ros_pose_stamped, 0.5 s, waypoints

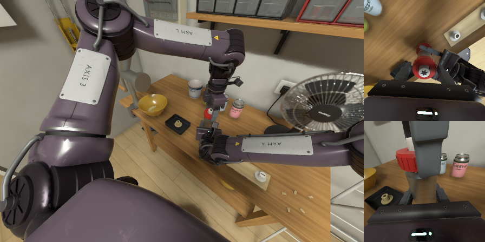R 551 158 105, 88 39 -26, 40 -91 -1, 51. L 535 151 193, 0 0 -100, -77 -64 0, 68. Base. Camera 124 45 571, 58 37 -73, 54 -84 0
right_pose: {position: {x: 0.5509, y: 0.1578, z: 0.1047}, orientation: {x: -0.776, y: -0.162, z: -0.596, w: 0.128}}
right_gripper: {position: 0.0514}
left_pose: {position: {x: 0.5348, y: 0.1510, z: 0.1925}, orientation: {x: -0.905, y: 0.424, z: 0.000, w: 0.000}}
left_gripper: {position: 0.0684}
base: {forward: 0.0000, left: 0.0000, turn_left: 0.000}

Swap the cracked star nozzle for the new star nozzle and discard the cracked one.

right_pose: {position: {x: 0.5514, y: 0.1578, z: 0.1046}, orientation: {x: -0.776, y: -0.161, z: -0.596, w: 0.129}}
right_gripper: {position: 0.0389}
left_pose: {position: {x: 0.5353, y: 0.1514, z: 0.1929}, orientation: {x: -0.905, y: 0.426, z: 0.000, w: 0.000}}
left_gripper: {position: 0.0474}
base: {forward: 0.0000, left: 0.0002, turn_left: 0.000}
